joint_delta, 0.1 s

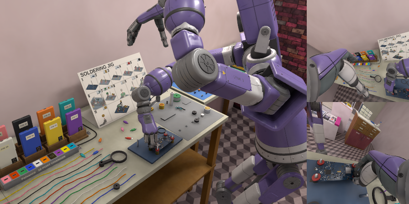R joints 91 15 -91 69 111 -64 -77, 456 52 53, 0 0 -100, -50 87 0, 19, tips 15 29 124, 24 62 125, 6 64 125, -10 40 66. L joints 138 34 -63 98 -97 111 -120, 464 111 541, 0 0 -100, -100 0 0, 96, tips 15 12 123, 21 -106 124, 4 -106 125, -13 -107 122. Torso joints 465. Base. Camera 282 1041 877, 14 -84 -52, -98 -19 3

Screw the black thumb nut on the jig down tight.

R501501500502499501502482t504532486i497485494m500486493r500500497
